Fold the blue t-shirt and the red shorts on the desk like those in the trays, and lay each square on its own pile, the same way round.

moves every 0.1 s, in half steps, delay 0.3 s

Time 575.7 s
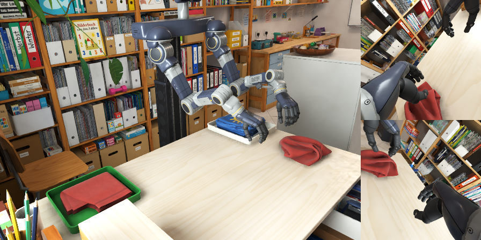C523 R574635512514599496593485466030t515524624i521569625m504569626r487570622l472571609e510617586 L617635550502599486476514596030t515476624i521430625m504431626r488430621l472428609e582618651

L498500496
hold
hold
hold
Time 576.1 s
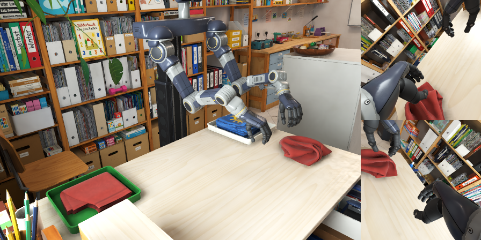C523 R577636511513599496593486466030t515524624i521569625m504569626r487570622l472571609e512616583 L620636549501599486476514596030t515476624i521430625m504431626r488430621l472428609e584616647

hold
hold
hold
hold
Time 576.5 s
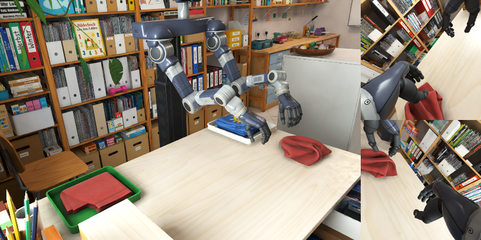C523 R576636510514599496593486466030t515524624i521569625m504569626r487570622l472571609e512616583 L619635549502599486476514596030t515476624i521430625m504431626r488430621l472428609e584616647

hold
R498498501e506506494 L498498501e504506495
Re508514494 Le508514494
Re511518492 Le509518491
Re513520491 Le510520490
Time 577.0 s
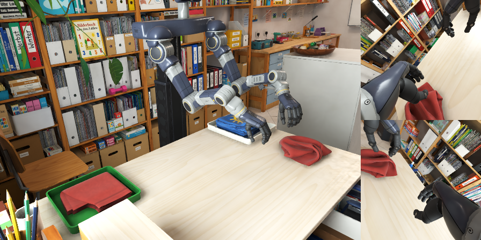C523 R577636510514599496593486466030t515524624i521569625m504569626r487570622l472571609e512616582 L620635549502599486476514596030t515476624i521430625m504431626r488430621l472428609e584616647

Re513522491 Le512524489
R498496501e515524490 Le514526488
Re516526487 Le516526487
Re516526487 L498496501e516526487
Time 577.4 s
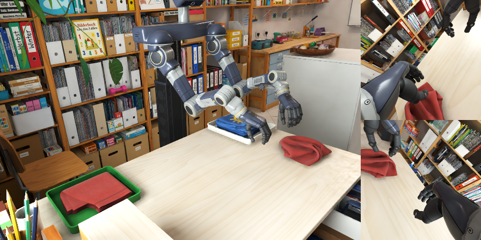C523 R577636510514599496593486466030t515524624i521569625m504569626r487570622l472571609e514620581 L620636548502599485476514596030t515476624i521430625m504431626r488430621l472428609e585620646

Re516524487 Le515524485
Re516522487 Le513524486
Re514520488 Le513522486
R498500501e513518491 Le512518489
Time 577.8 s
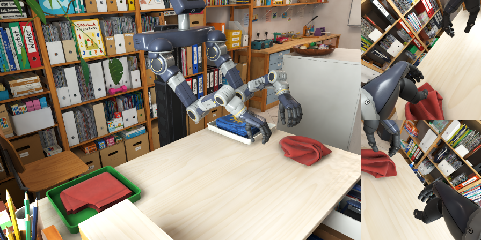C523 R577635510514599496593486466030t515524624i521569625m504569626r487570622l472571609e517626579 L620635548502599485476515596030t515476624i521430625m504431626r488430621l472428609e588626644

Re511514492 L499500503e509514491
Re508510494 Le508510494
L498500501
hold
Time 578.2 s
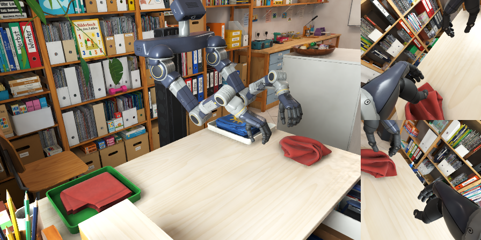C523 R577636510514599496593486466030t515524624i521569625m504569626r487570622l472571609e520631577 L620635548502599485476515596030t515476624i521430625m504431626r488430621l472428609e591631641

hold
hold
hold
L504500503502504499500t500503500i500497500m500496499r500497500l500497500
L508500502501510497500t500508500i500493500m500492499r500492500l500492500
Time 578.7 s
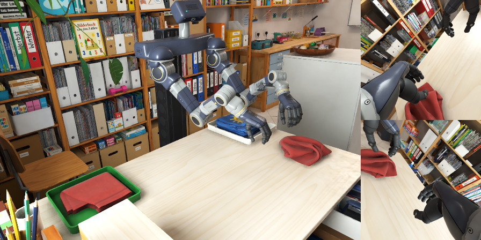C523 R577635510514599496593486466030t515524624i521569625m504569626r487570622l472571609e521632576 L620635549501599485476514596030t515476624i521430625m504431626r488430621l472428609e591633640

L513500502502514495500
L516500505503520494500m500496500
L521504505504524491500
L523506506503526489500
